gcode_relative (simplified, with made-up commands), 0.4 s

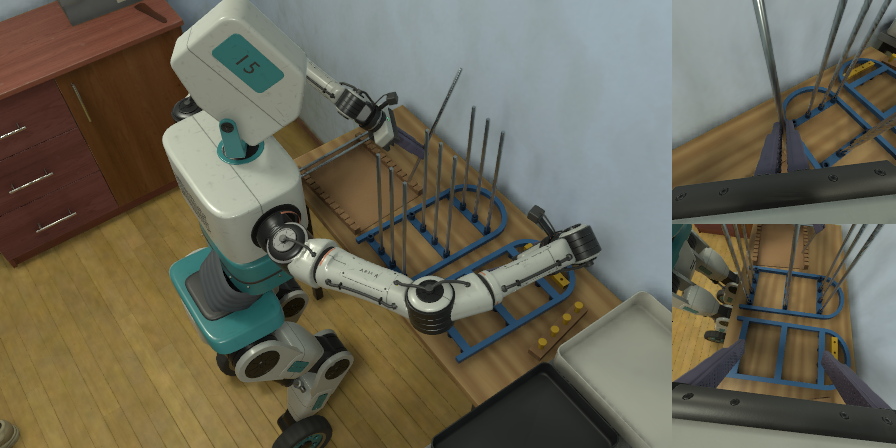R 477 -444 957, 2 54 -84, 100 -4 0, 128. L 564 3 886, 59 -38 -71, -46 -88 9, 8. Base. Camera -246 -1008 2189, 29 56 -78, 84 -54 -8

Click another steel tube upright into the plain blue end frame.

T2 G91 G1 X40.6 Y-50.4 Z-1.3 A-3.9 B-14.7 C-4.4 S0.0
